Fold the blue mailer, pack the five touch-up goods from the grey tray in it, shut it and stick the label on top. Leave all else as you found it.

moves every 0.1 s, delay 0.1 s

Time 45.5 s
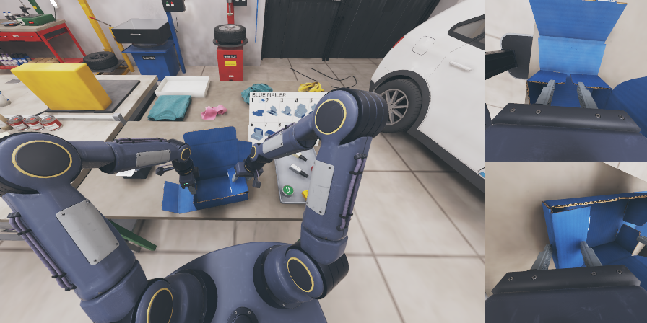C551 R498663354467593513408471475056e549544312 L447659342501600496479504598045e417552290

R500516499519506483500e412498469
R501516499519507485483
R504516501516505491500
R506515502512502497490
R507513502508501501490
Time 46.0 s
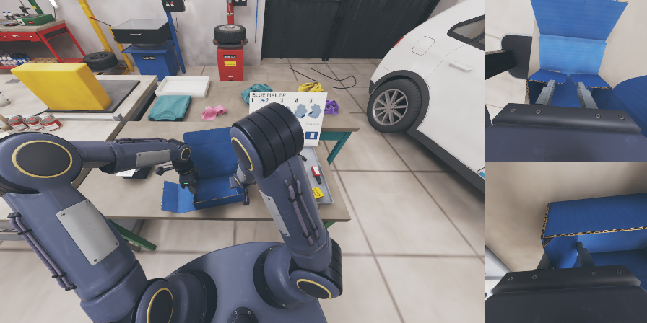C551 R499670354491589544402500479039e511545298 L447659342501600496479504598045e417552290

R509507502504501501479
R509501501
R508500501501500500490
R507499501501500500490
R507499501500500500490
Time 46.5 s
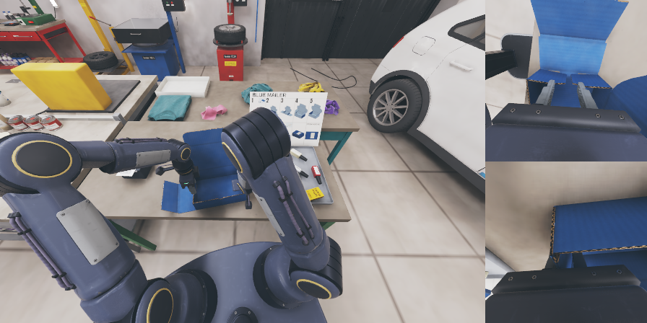C551 R502672354490587549402500480019e507547299 L447659342502600496479504598045e417552290

R505499501500500500491
R505499501500500499492
R503499500500500499493
R503499500500501499494
R502500500500501500495
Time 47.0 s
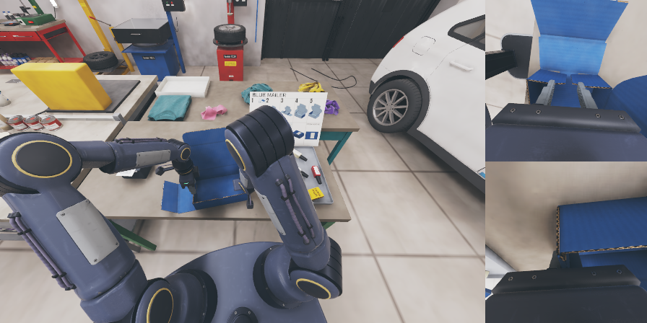C551 R503671354489587548402500479010e508547300 L447659342501600496479504598045e417552290

R502500500500500500495
R502499500500500500495
hold
hold
hold
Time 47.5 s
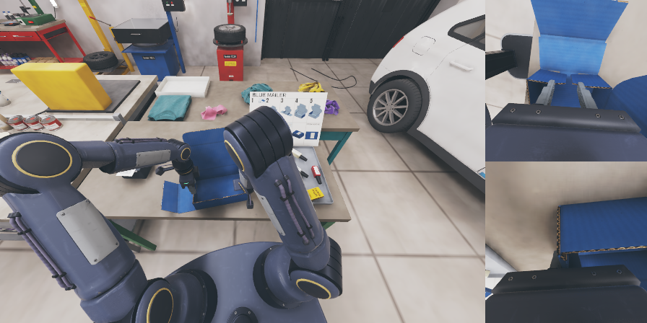C551 R503672354490587548402500479008e508547299 L447659342501600496479504598045e417552290

hold
hold
hold
R501505500 L499503499
R502510500 L499496499
